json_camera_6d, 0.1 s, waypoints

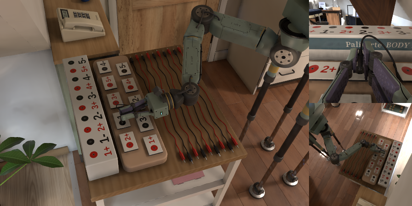R -103 41 1077, -94 30 -15, -33 -72 61, 10. Base. Camera 920, 4 -66 -75
{"arm": {"position": [-0.103, 0.041, 1.077], "rotation": [-0.072, -0.625, -0.778, -0.326, -0.722, 0.610], "gripper": 0.010}, "base": [0.000, 0.000, 0.000]}

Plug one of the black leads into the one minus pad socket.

{"arm": {"position": [-0.103, 0.045, 1.082], "rotation": [-0.083, -0.630, -0.772, -0.320, -0.717, 0.619], "gripper": 0.000}, "base": [0.000, 0.000, 0.000]}
